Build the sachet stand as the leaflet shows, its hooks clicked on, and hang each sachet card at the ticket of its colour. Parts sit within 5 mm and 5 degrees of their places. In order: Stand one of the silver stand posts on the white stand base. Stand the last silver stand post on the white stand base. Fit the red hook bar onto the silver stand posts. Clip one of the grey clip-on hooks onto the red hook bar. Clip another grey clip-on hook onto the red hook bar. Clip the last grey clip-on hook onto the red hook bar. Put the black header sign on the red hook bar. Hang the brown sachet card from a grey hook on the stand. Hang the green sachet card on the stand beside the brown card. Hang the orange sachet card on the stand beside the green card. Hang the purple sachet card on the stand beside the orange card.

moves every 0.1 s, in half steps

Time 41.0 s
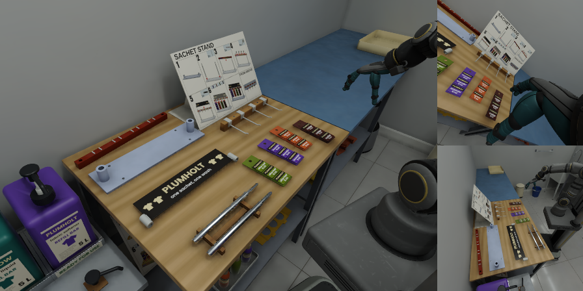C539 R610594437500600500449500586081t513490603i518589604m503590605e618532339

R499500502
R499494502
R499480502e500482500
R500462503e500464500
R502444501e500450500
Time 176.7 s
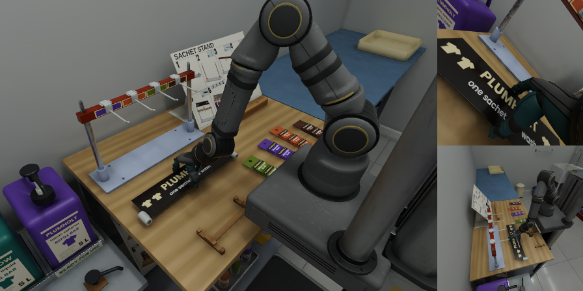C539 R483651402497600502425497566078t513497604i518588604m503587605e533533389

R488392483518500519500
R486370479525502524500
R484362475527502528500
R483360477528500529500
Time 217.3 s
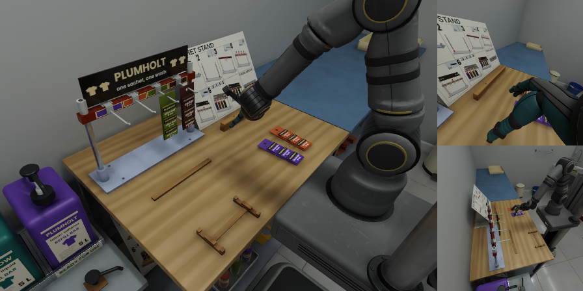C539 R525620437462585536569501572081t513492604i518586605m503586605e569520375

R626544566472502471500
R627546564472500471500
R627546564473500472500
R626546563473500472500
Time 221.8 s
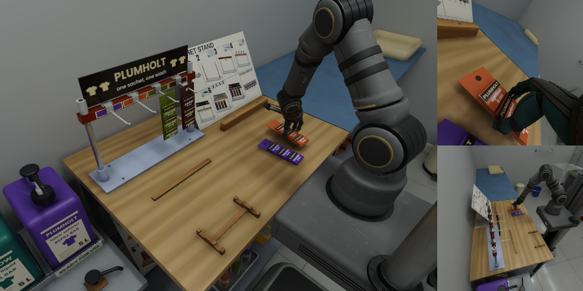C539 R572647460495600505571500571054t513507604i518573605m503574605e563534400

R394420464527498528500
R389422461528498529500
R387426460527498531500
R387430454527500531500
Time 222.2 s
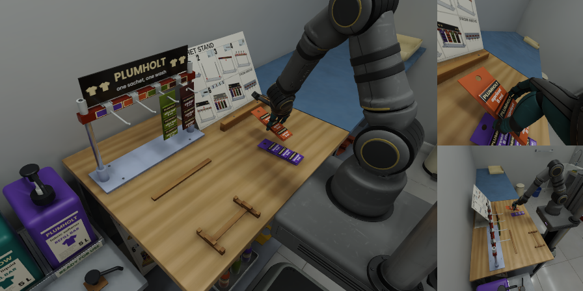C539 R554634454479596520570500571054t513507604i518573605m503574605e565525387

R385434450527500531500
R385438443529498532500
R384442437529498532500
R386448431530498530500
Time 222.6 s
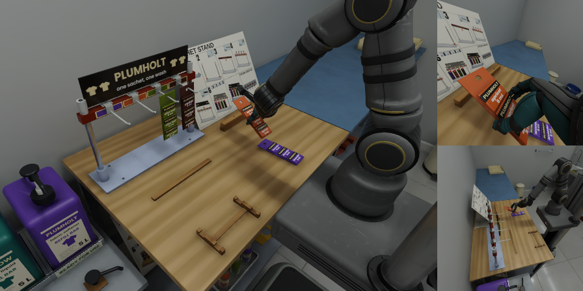C539 R535624445463586535570501572054t513507604i518573605m503574605e568521378

R386456426528498529500
R388462420528498529500
R387466417527498531500
R391472415529498532500
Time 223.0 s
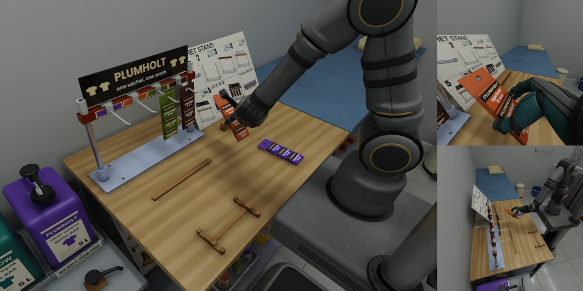C539 R518618435452575546569501572054t513507604i518573605m503574605e565521373

R393478413532498534500
R397484414533498535500
R405490417534498538500
R414498422534498538500
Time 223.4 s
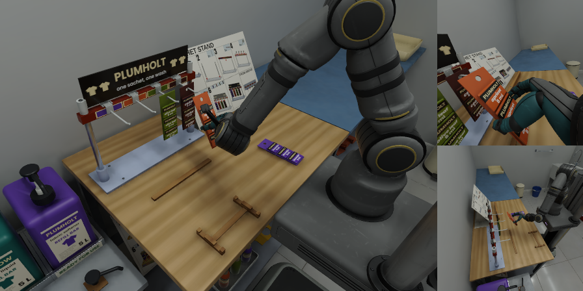C539 R501614421439555557568501573054t513507604i518573605m503574605e555525369

R425506427534498538500
R430512434535498537500
R437516437535498537500
R439518441535498537500e425580453
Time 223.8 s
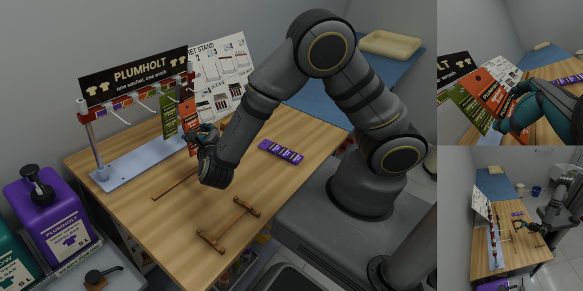C539 R488615409429526565568500574054t513507604i518573605m503574605e542535364

R442518444535498537500t500513499
R445516453530498533500
R449512474523498525500
R462508491515498517500
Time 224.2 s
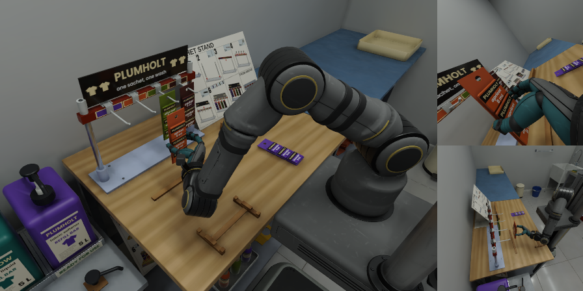C539 R479617402426505567567500574053t513507604i518573605m503574605e532548357

R477504500
hold
hold
hold
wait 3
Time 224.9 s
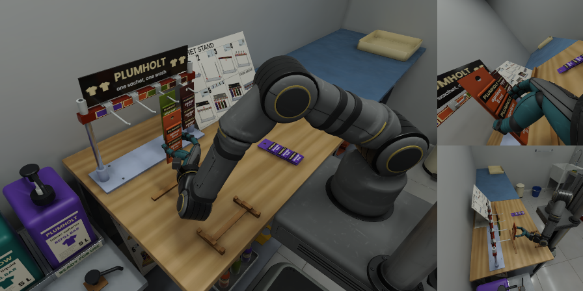C539 R476617402426500567567500574053t513507604i518573605m503574605e531552356

R502498504
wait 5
R479500511
R459502521
R445504529498500499500
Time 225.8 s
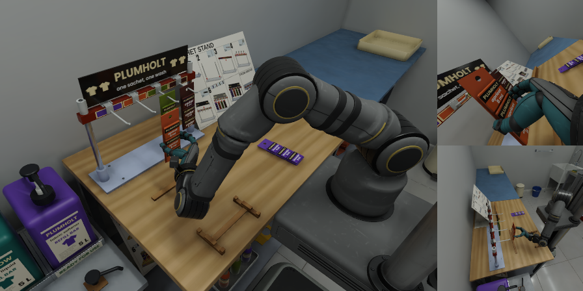C539 R474617403426500567567500574053t513507604i518573605m503574605e530553357

R446504532
R453502532
R461504531
R468506529
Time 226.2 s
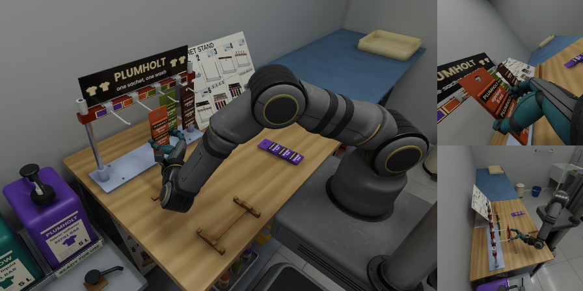C539 R466618408426501567567500574053t513507604i518573605m503574605e528557359

R471506528
R469506531
R465502536
R462502537
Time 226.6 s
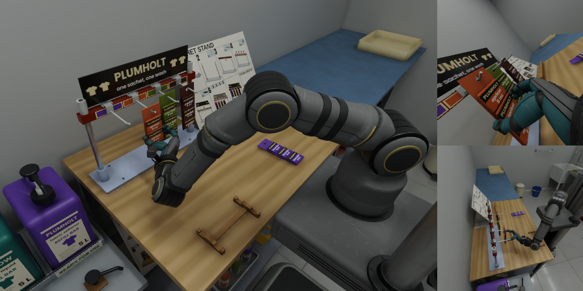C539 R460619413426501567567500574053t513507604i518573605m503574605e527561361

R463500535
R475500526
hold
hold
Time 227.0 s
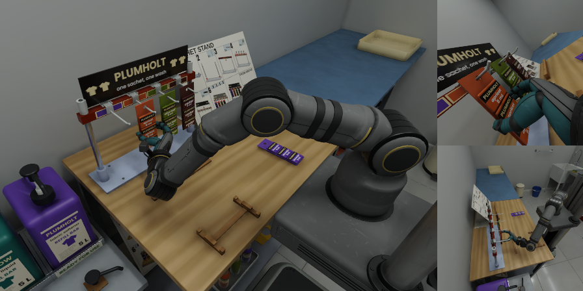C539 R455619417426501567567500574053t513507604i518573605m503574605e526564363

hold
hold
Rt501507500i500496500m500498500
Rt499500500i500499500m500499500
Rt500499500i500501500m500501500
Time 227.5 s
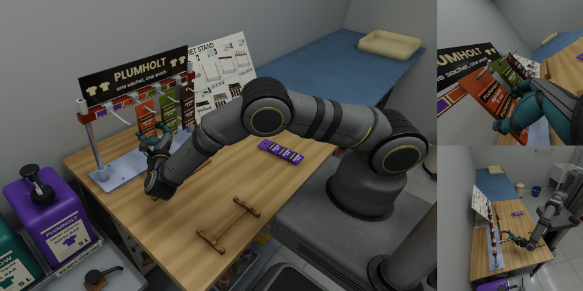C539 R455619417426501567567500574055t512506604i518574605m503574605e526564363

Rt500499500i500502500m500502500
Rt500499500i500503500m500503500
Rt500498500i500503500m500503500
Rt500494500i500504500m500504500
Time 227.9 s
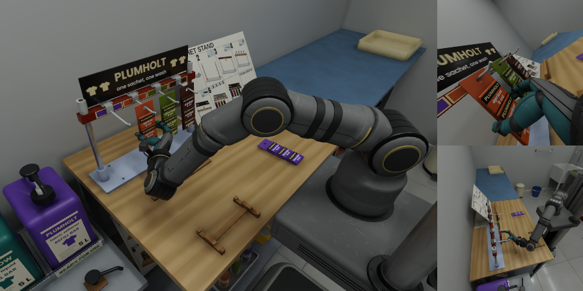C539 R455619417426501567567500574059t512505604i518576605m503577605e526564363

Rt500495500i500502500m500502500
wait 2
R502500501
R503500500
R509500494
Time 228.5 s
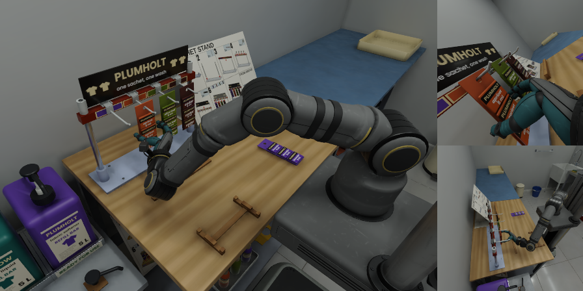C539 R455619417426501567567500574066t512500604i518578605m503579605e526564363

R519498485
R525498481
hold
hold
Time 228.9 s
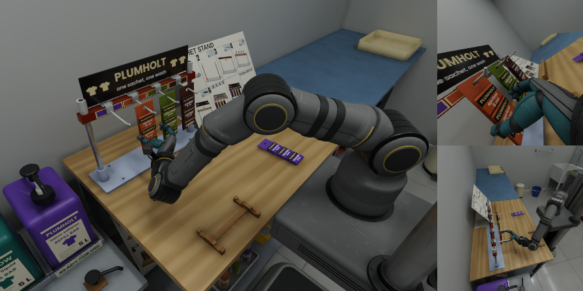C539 R458619415425501567567500575066t512500604i518578605m503579605e526562362

hold
hold
R522498484t501497500i500503500m500503500
R543498470497500498500t501492500i500507500m500507500
R560492468488500486500m500507500
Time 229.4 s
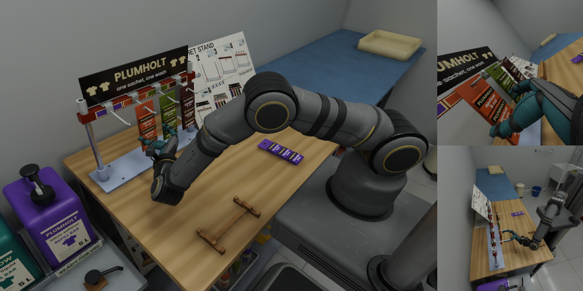C539 R461619413426501567567500574073t513497605i518582606m503582606e527560361

R566486480479500474500i500504500
R568482494471500465500t500499500
R566482502468500463500
R567482508466498462500
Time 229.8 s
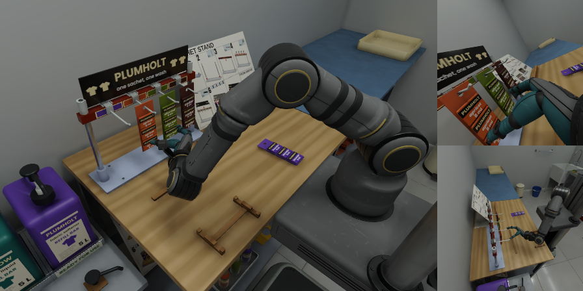C539 R472618410427522565566499575081t513492604i518586605m503586605e533546363

R570484513466498462500
R577490524466498459500
R584496531466500459500
R594504541466500459500
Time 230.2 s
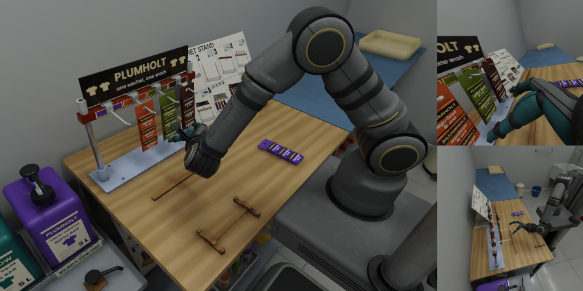C539 R482617412433545559565499576081t513492604i518585606m503586605e544534367

R602510550466500462500
R611516562466498462500
R618520570466498462500
R624526572467498460500
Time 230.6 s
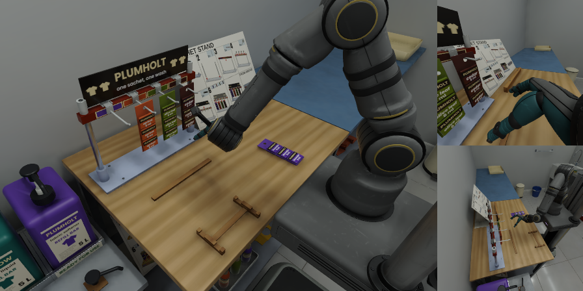C539 R501620421447571546564499577081t513492604i518585606m503586605e555525371

R628530570467500460500
R630534564468500463500
R630536557468500463500
R631538549468498463500
